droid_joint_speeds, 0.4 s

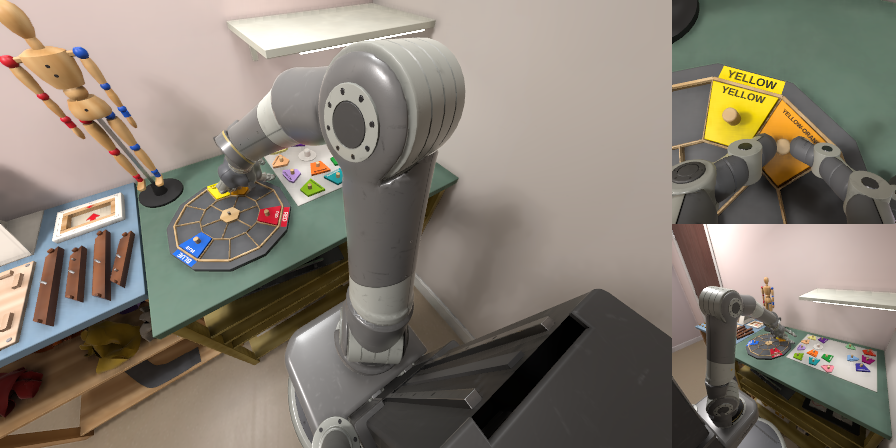R joints 34 10 47 117 -22 22 96, 651 101 48, 59 13 -80, 20 -98 -1, 11, tips 0 -19 176, 30 110 168, 0 15 179, -30 111 168. Torso joints 515. Base. Camera 4 118 557, 52 -32 -79, -52 -85 0

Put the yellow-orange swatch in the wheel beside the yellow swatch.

[0.01, 0.00, 0.01, 0.00, 0.01, 0.01, -0.01, 0.89, 0.000, -0.020, 0.005, 0.000, 0.000, 0.000, 0.000, 0.022, 0.004, 0.000, -0.011, 0.008, 0.000, 0.000, 0.000, 0.000]
